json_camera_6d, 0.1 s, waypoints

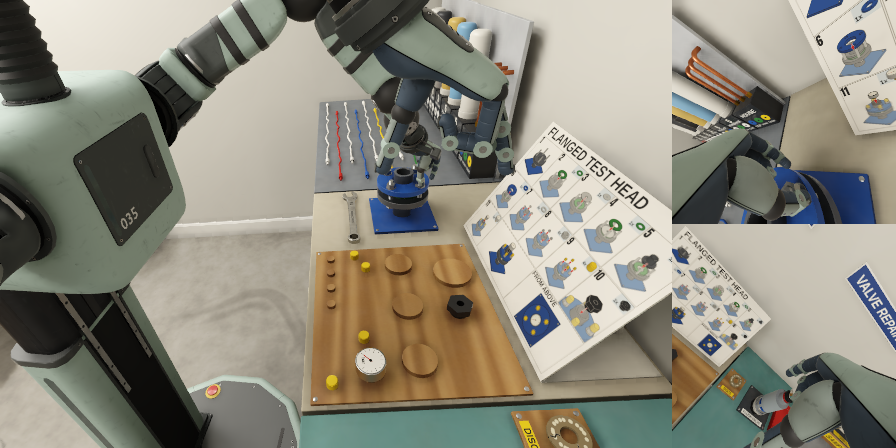R 90 -50 306, 5 81 59, 99 3 -13, 61, tips 13 -11 103, 13 89 104, 5 37 62, -9 34 56. L 218 -108 887, 7 80 59, -70 46 -55, 19, tips 12 -18 105, 13 -61 106, 6 -37 62, -8 -34 55. Base. Camera 573, -6 -80 -59
{"right": {"position": [0.090, -0.050, 0.306], "rotation": [0.121, -0.592, 0.797, 0.991, 0.028, -0.129], "gripper": 0.061, "thumb": [0.013, -0.011, 0.103], "index": [0.013, 0.089, 0.104], "middle": [0.005, 0.037, 0.062], "ring": [-0.009, 0.034, 0.056]}, "left": {"position": [0.218, -0.108, 0.887], "rotation": [0.715, 0.375, -0.590, -0.696, 0.461, -0.551], "gripper": 0.019, "thumb": [0.012, -0.018, 0.105], "index": [0.013, -0.061, 0.106], "middle": [0.006, -0.037, 0.062], "ring": [-0.008, -0.034, 0.055]}, "base": [0.000, 0.000, 0.000]}

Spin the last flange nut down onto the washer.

{"right": {"position": [0.089, -0.050, 0.307], "rotation": [0.121, -0.592, 0.797, 0.991, 0.028, -0.129], "gripper": 0.060, "thumb": [0.013, -0.011, 0.103], "index": [0.013, 0.088, 0.104], "middle": [0.005, 0.036, 0.063], "ring": [-0.008, 0.034, 0.056]}, "left": {"position": [0.210, -0.117, 0.902], "rotation": [0.719, 0.373, -0.587, -0.692, 0.460, -0.556], "gripper": 0.020, "thumb": [0.012, -0.018, 0.105], "index": [0.013, -0.061, 0.106], "middle": [0.006, -0.037, 0.062], "ring": [-0.008, -0.034, 0.055]}, "base": [0.000, 0.000, 0.000]}
